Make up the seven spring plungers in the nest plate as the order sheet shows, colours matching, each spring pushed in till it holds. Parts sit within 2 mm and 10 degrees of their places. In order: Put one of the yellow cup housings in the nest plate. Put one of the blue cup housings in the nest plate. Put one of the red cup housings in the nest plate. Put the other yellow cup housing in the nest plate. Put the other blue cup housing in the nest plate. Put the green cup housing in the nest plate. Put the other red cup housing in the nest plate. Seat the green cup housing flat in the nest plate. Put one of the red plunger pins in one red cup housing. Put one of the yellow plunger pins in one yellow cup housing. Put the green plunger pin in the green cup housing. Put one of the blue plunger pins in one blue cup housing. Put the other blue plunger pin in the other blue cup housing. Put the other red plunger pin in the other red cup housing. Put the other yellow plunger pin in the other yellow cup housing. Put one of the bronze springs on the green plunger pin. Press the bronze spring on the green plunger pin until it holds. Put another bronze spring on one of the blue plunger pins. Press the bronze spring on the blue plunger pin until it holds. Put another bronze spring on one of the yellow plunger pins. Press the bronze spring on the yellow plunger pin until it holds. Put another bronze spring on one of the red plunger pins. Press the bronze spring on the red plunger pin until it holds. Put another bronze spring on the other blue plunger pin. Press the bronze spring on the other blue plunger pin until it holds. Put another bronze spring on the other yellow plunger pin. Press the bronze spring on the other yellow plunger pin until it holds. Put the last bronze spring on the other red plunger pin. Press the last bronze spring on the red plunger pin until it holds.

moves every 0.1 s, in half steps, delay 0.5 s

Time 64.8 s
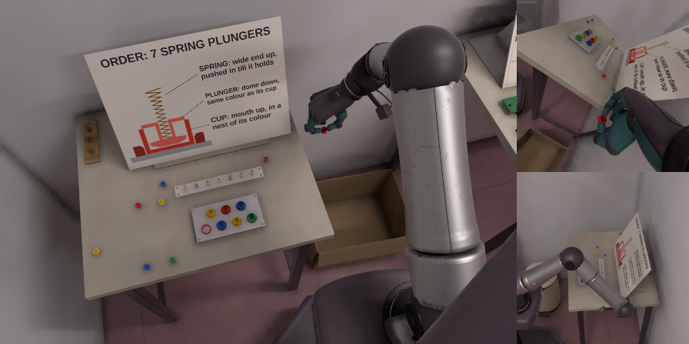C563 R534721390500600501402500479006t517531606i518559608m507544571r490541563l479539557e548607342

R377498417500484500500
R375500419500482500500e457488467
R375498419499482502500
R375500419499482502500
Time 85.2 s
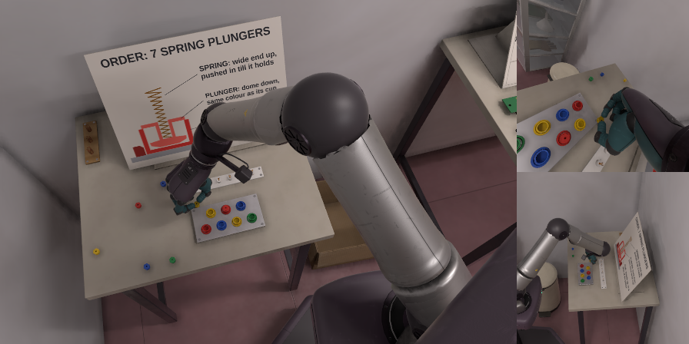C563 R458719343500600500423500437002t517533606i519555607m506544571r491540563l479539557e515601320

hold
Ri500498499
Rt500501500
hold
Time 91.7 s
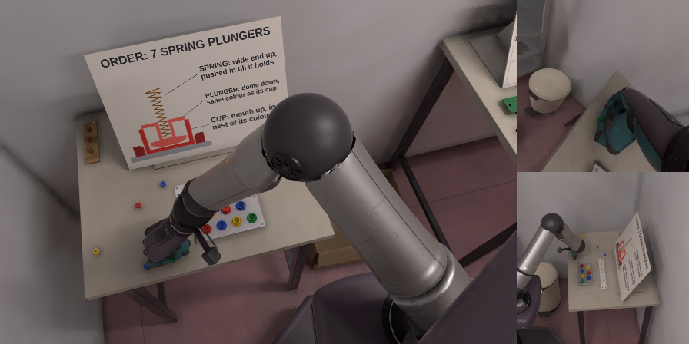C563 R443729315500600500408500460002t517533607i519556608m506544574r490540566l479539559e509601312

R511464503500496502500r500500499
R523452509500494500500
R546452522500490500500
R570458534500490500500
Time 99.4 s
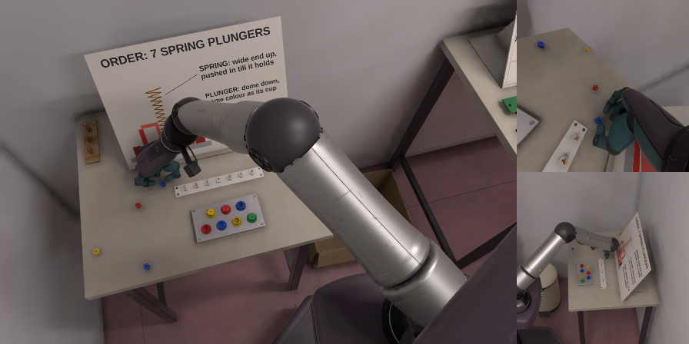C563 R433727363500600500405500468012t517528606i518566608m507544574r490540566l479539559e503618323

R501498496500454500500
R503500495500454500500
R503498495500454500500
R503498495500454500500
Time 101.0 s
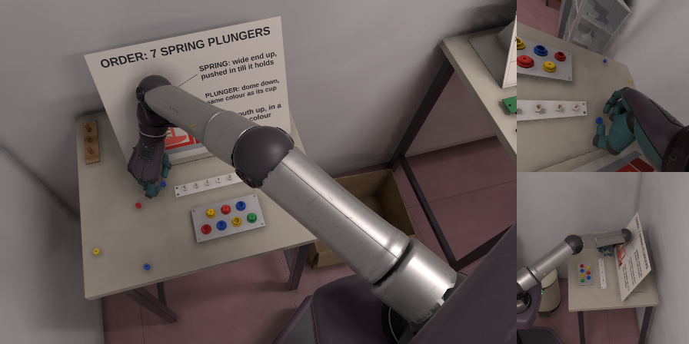C563 R433727362500600500465500406012t517528606i518566608m507544574r490540566l479539559e497643330

hold
R502506500t500505500i500495500
R500512500
R502514500i500495500
Ri501495500
R501500498t500501500i501495500
R501498498t500502500i501495500
Rt500503500i500495500
Rt500500499i500499499
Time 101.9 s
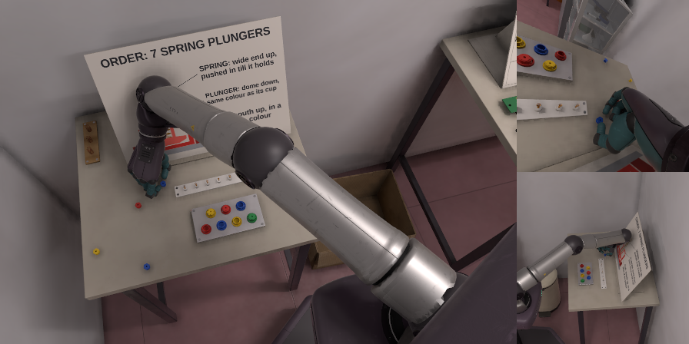C563 R433728362500600500466500406007t517531606i518563608m507544574r490540566l479539559e497645330

Rm500500498r500500499l500500499
Ri500499498m500500497r500501498l500500498
Rt500502500i500498500
R503496497i500498500m500500498r500501498
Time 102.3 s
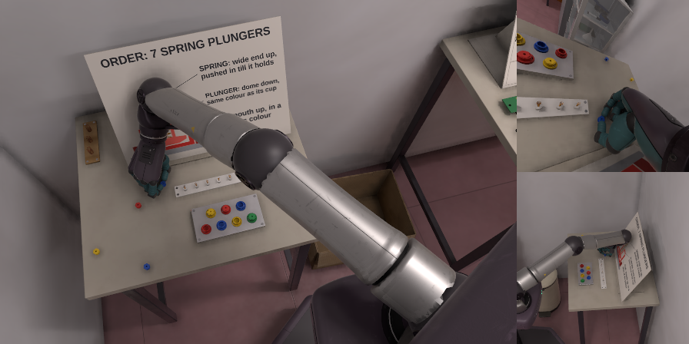C563 R433729362500600500466500406002t517533607i519558608m507544574r490540566l479539559e497646330

R503488497l500500499
R505478497500502500500t501501499r500500499e509480502
R514458488500504500500t501502499
R528446479500508500500
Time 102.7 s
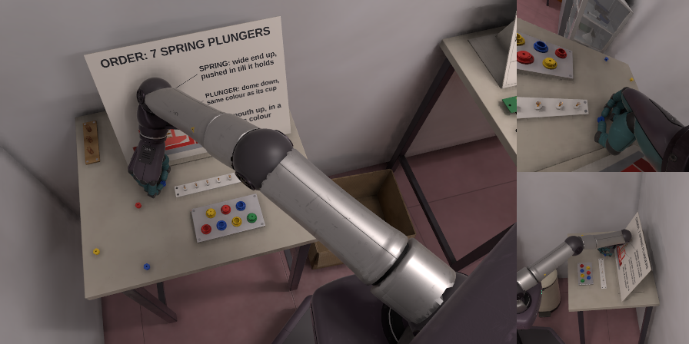C563 R433729362500600500466500406002t517533606i519557607m507544572r490540565l479539558e497646330

R552448460500508500500
R578462440500510500500
R601478424500510500500
R615488414500510500500
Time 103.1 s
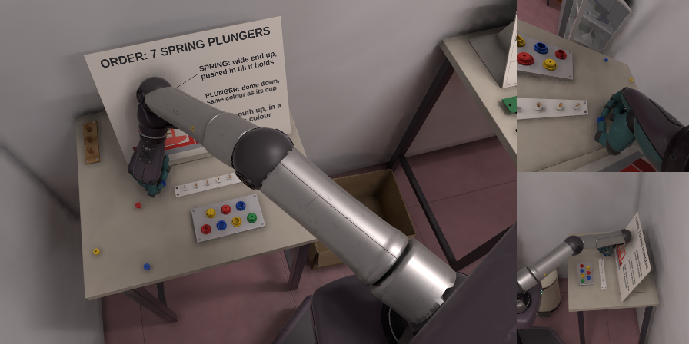C563 R433728361500600500466500406001t517534607i519556608m507544571r490541563l478539557e497644330

R618494411500510500500
R613498415500510500500
R601498424500510500500e549426474
R585500436498510499500
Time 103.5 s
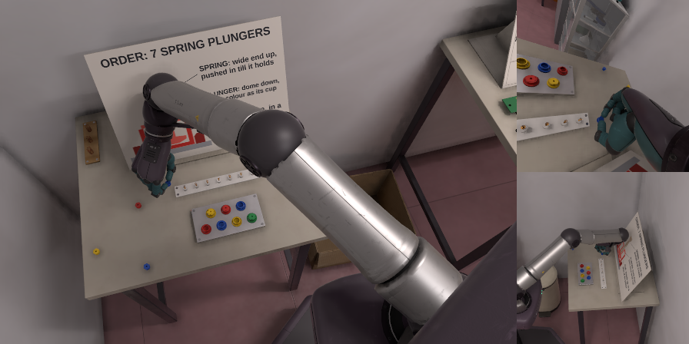C563 R440720357500600500461500408001t518534606i519556608m507544571r490541563l478539557e500627327

R564498451498510499500
R545498464500510498500
R526498479
R514500488500504500500
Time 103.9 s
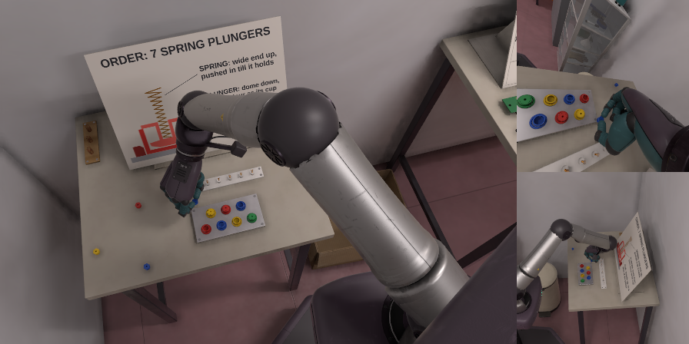C563 R457719343499600501456500410001t518534606i519556608m507544571r490541563l478539557e508608320

R507500496
hold
hold
hold
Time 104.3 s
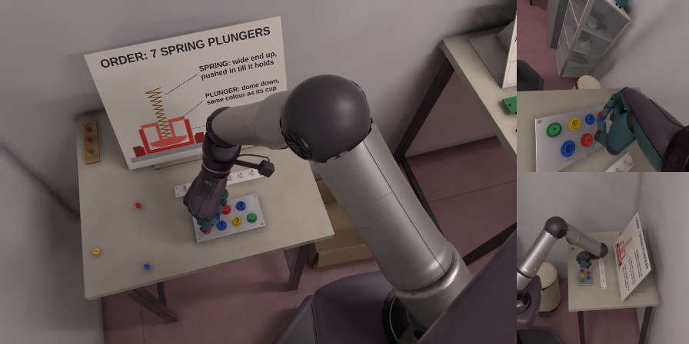C563 R469719335500600500451500413001t518534606i519556608m507544571r490541563l478539557e514600317

hold
hold
hold
R501502498
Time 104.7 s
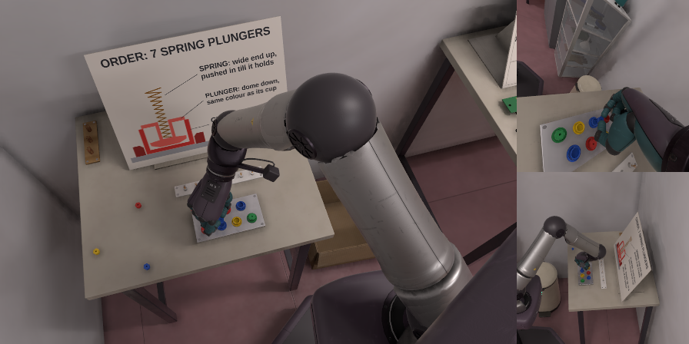C563 R470719334500600500449500414001t518534606i519556608m507544571r490541563l478539557e515599317

R500508498
R500516498
R500522498
R500520498500498500500
R500516498500494500500
R501512498500492500500
R501510498500492500500
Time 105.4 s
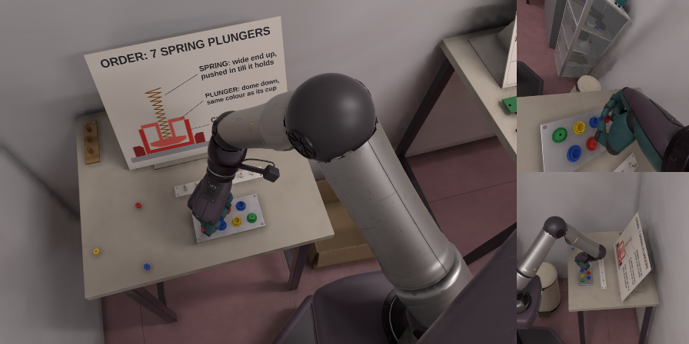C563 R470720333500600500449500414001t518534606i519556608m507544571r490541563l478539557e515599317

R501510498500492500500
R501508498500492500500
hold
hold
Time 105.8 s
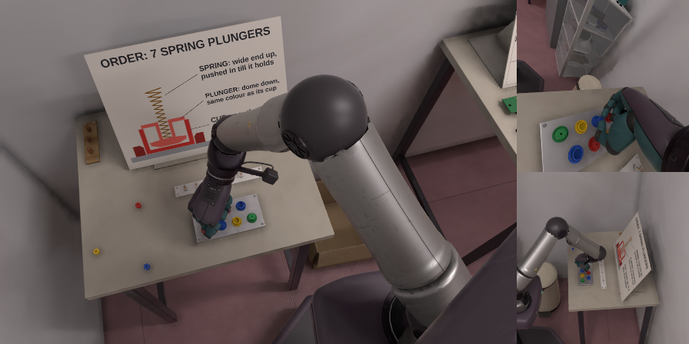C563 R470723333500600500451500413001t518534606i519556608m507544571r490541563l478539557e514601318

R502500500
hold
hold
hold
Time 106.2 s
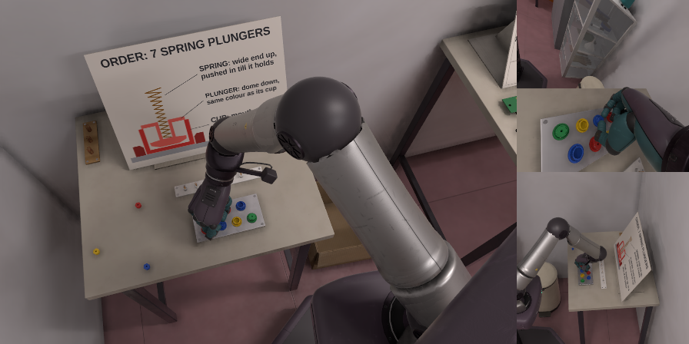C563 R470725333500600500455500411001t518534606i519556608m507544571r490541563l478539557e512603319

R502498500t499501499
Rt500501500i500499500
R504498501t500499500i500501500
R502496501t501496501i500503500
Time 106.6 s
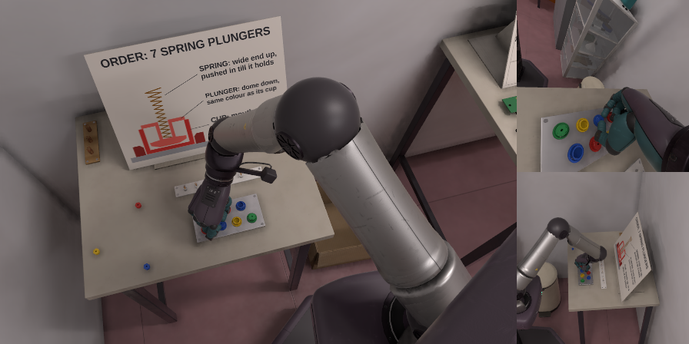C563 R470725333500600500456500410001t518534606i519556608m507544571r490541563l478539557e512603319

R500488498t500494501i499506500
R492480494t500494500i499510500m500500502r500500502l500500501
R473476482t500497499i499507500l500500502
R449476469500502500500m500500502r500500502
R423484453m500500502r500500502
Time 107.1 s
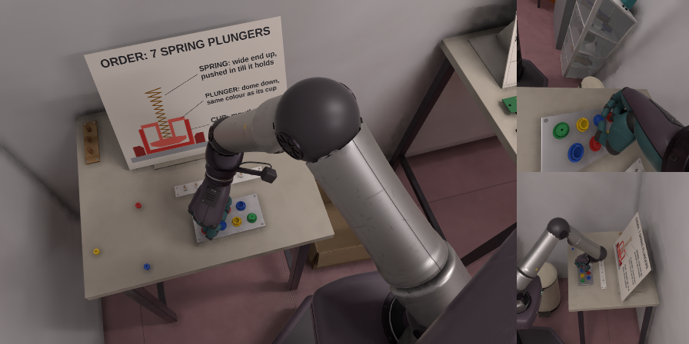C563 R470725333500600500455500410001t517534607i519556608m507544571r490541563l478539557e512603319

R406490443l501500501
R394496436500502502500
R386498431
R386498431500504502500e453528468
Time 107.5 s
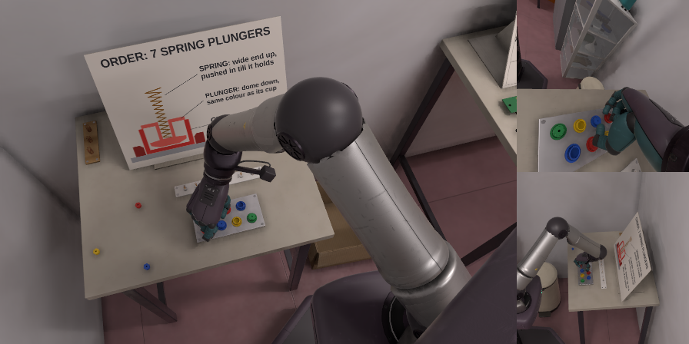C563 R469723333500600500455500411012t518527607i518565608m507544572r490541564l478539558e512602318

R389502433e454532470
R403510441500504500500e457536476
R420522450
R446528466500504502500
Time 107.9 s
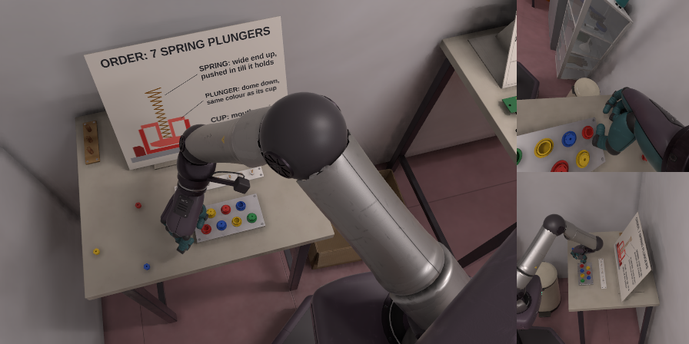C563 R454721325500600500455500411012t518527606i517566608m507543574r490541566l479539559e507603313

R470528480
R489520490
hold
hold
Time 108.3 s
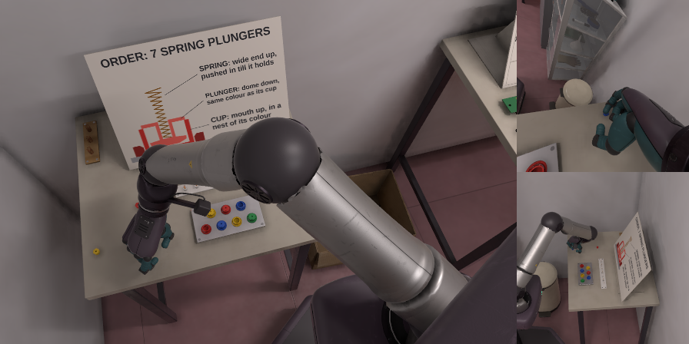C563 R436722315500600500453500412012t518527606i517566608m507544574r490541566l479539559e499608308

hold
hold
hold
hold
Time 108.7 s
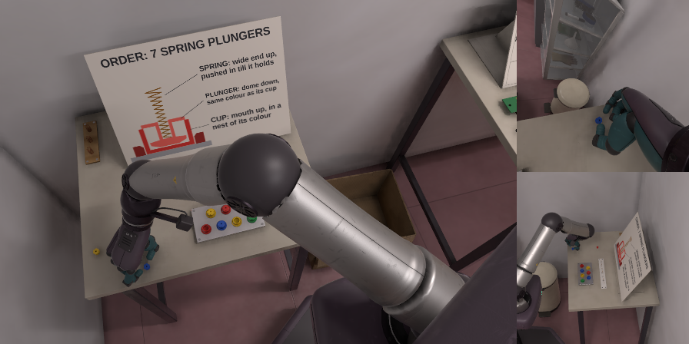C563 R429726311500600500452500412012t518527606i517566608m507544574r490541566l479539559e495613307

hold
R502506500t500505500i501495500
R500512498500502500500
R500512498i501495500
Ri500495500
Rt499501500i500495500
Rt499502500i500495500
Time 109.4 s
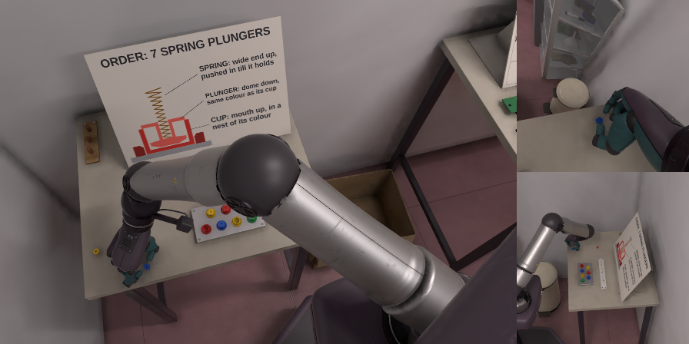C563 R429727310500600500452500413012t518528606i517566608m507544574r490541566l479539559e495613307

Rt500503500i501495500
Rt500500499i500499499
Ri500499498m500500499r500500499l500500499
Rm500500498r500500498l500500498
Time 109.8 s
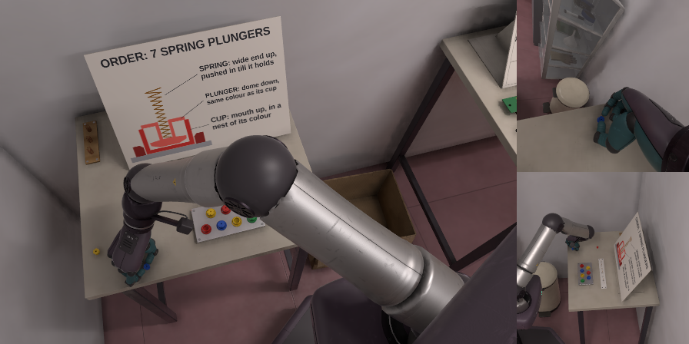C563 R429729310500600500451500413003t518533606i518559608m507544574r490541566l479539559e494615307

R502500500t500502500i500498500m500500497r500500497
R502498500
R504490499
R504480501
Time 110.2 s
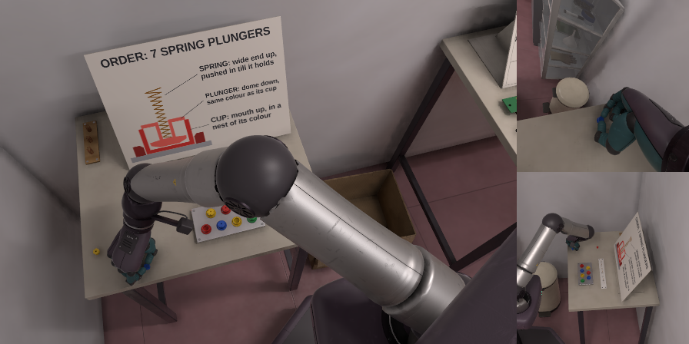C563 R429729310500600500451500413001t517533606i519556608m507544574r490541566l479539559e494614307

R512462505
R521450511
R546450528
R569460545
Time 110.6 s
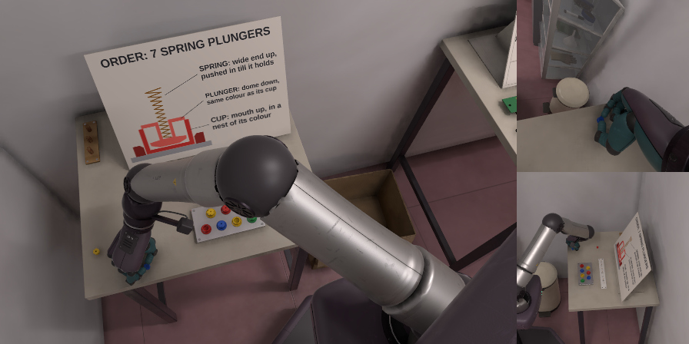C563 R429729310500600500451500413001t517534606i519556608m507544571r490541563l479539557e494615307

R593474560
R605486567500500498500
R610494572e548474538
R613498573
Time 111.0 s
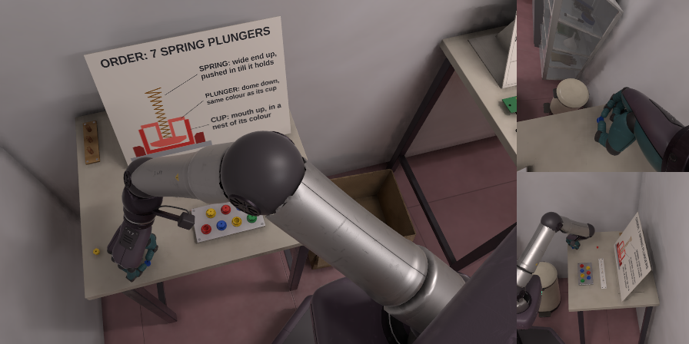C563 R431723312500600500451500413001t517534607i519556608m507544571r490541563l479539557e496611307

R615498575
R615498575500502500500
R612498569
R605498565
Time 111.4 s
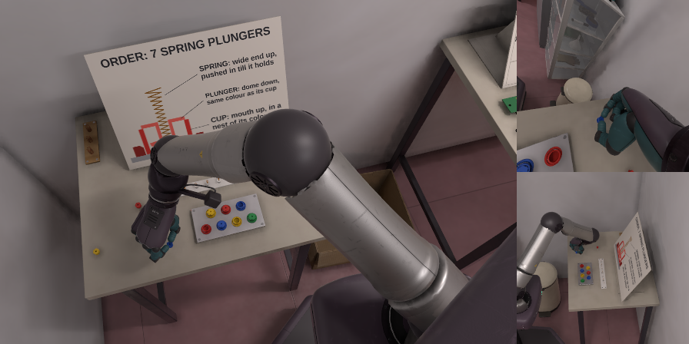C563 R445719321500600500451500413001t517534607i519556608m507544571r490541563l479539557e503605309

R590498558
R576498549
R558500535
R541500523
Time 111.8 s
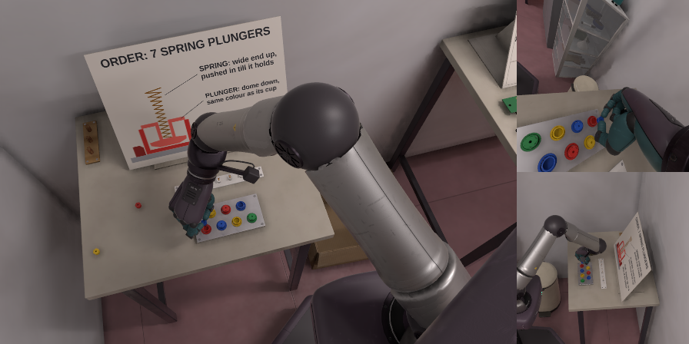C563 R463719334500600500450500413001t517534607i519556608m507544571r490541563l479539557e511601316

R524500513
hold
hold
hold
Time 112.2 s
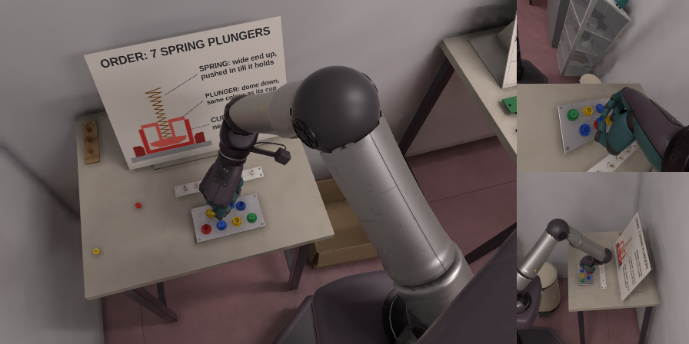C563 R477719343500600500450500414001t517534607i519556608m507544571r490541563l479539557e517600320

hold
hold
hold
hold
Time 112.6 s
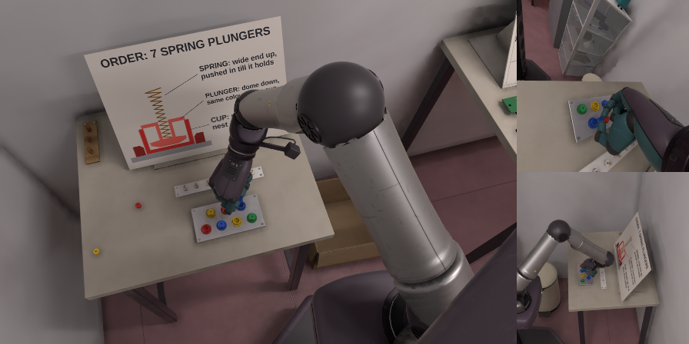C563 R481719345500600500450500414001t517534607i519556608m507544571r490541563l479539557e519600322

R501504498
R501510498
R501516498
R500520498
R500518498502498500500
R500516498502496500500
R501512498500494500500
R501510498500492500500
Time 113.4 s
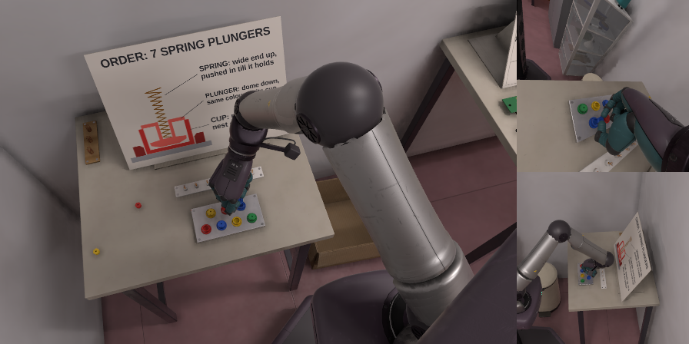C563 R481720345500600500450500413001t517534607i519556608m507544571r490541563l479539557e518601322

R503508497500492500500
R501508498500492500500
R501506498
hold
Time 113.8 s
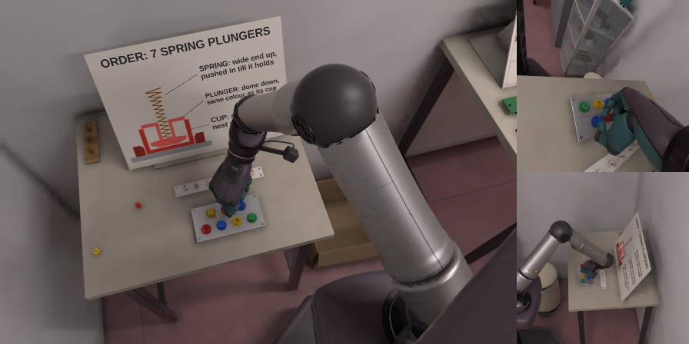C563 R481723345500600500451500413001t517534607i519556608m507544571r490541563l479539557e517602323

hold
hold
R502498500i500499499
Rt500500499i500499500
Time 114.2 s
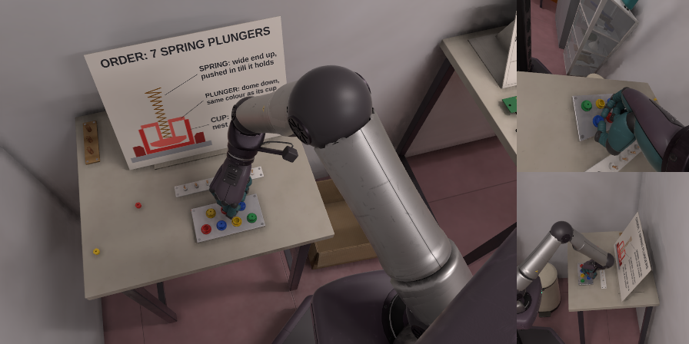C563 R481725345500600500455500411001t517534607i519556608m507544571r490541563l479539557e516604324

R504498501t500498500i500502500
R502496501t500495500i499505500
R498488500t500491501i499512499m500500501r500500501l500500501
R488480501t500496500i499509499m500500502r500500502
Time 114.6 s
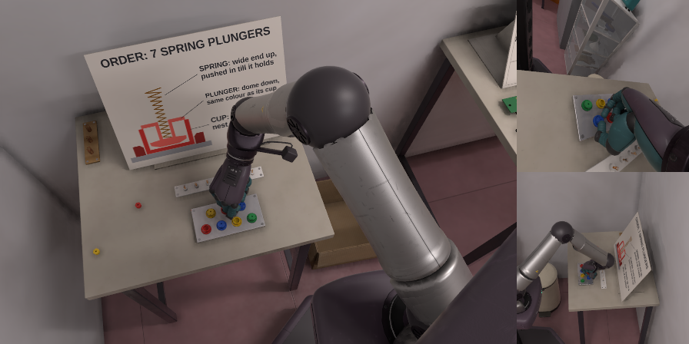C563 R481725345500600500455500410001t517534607i519556608m507544571r490541563l479539557e516604324

R465476500500506500500l500500502e498496492
R438478501500512500500m499500502r500500502e490502492
R408484502500516500500
R384490504500516502500i500499500
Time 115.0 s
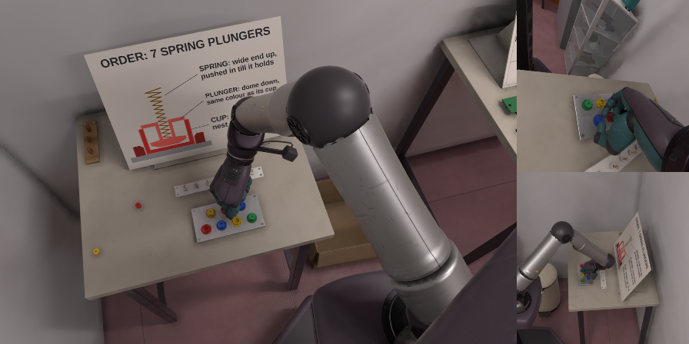C563 R481725345500600500455500410006t517530606i518559608m507544571r490541563l479539557e516604324

R369494503500516502500m500500501
R363496503500516502500
R363498503500518502500
R363498503502518501500
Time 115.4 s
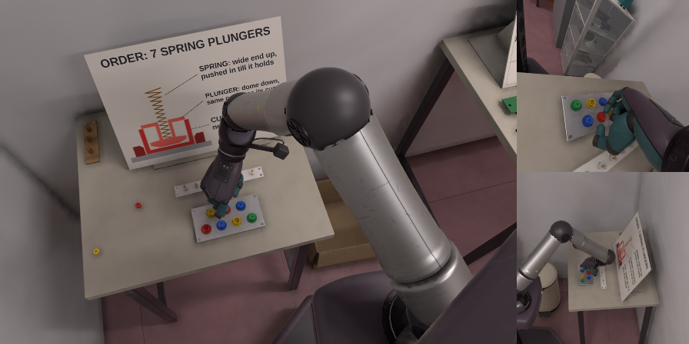C563 R474722346501600500452500412013t517527606i517567607m506543573r490541566l478539559e516604323

R363498503502518501500
R365500502500516502500
R381510502500516502500e455576501
R402522502500518502500
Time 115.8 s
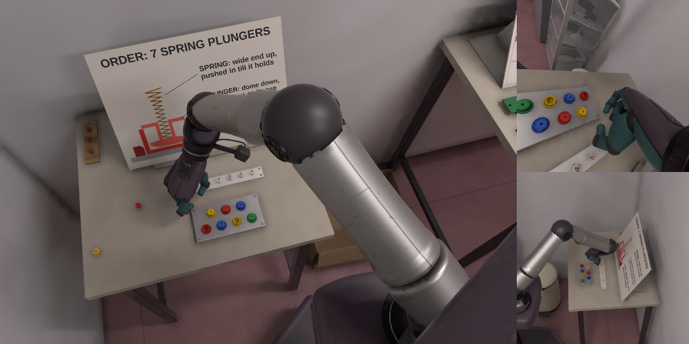C563 R453721347501600500444500417012t517527606i517566607m506543574r490541566l478539559e508609322

R435528502500518502500
R461530501500518502500
R484520500
R496512499
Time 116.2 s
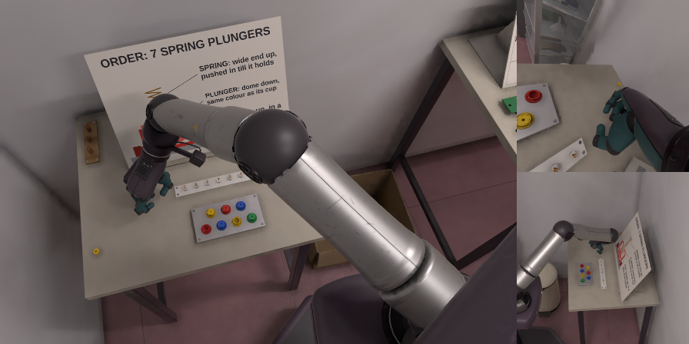C563 R431721348501600500437500423012t517527606i517566607m506543574r490541566l478539559e499619320

hold
hold
hold
hold
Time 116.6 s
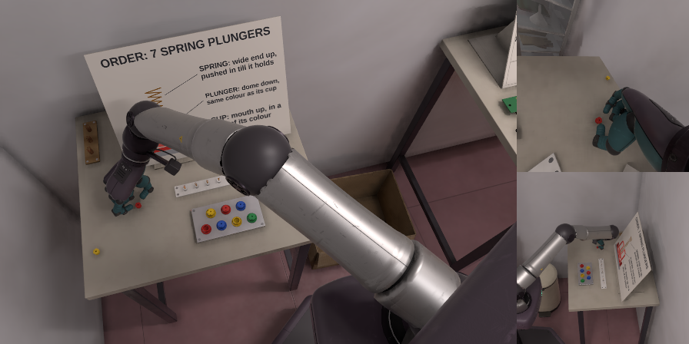C563 R420726348500600500430500429012t517527606i517566607m506543574r490541566l478539559e495629321

hold
hold
hold
R501506498502502500500t500505500i500495500
R501512498
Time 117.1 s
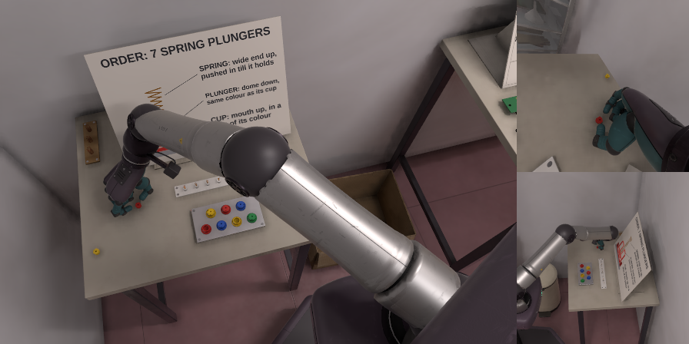C563 R420727348500600500428500430012t517527606i517566607m506543574r490541566l478539559e494630321

R501512498500502500500
Rt500502500i500495500
hold
Rt500502500i500495500
Rt500503500i500495500
Rt500503500i500495500
Rt500500499i500499499
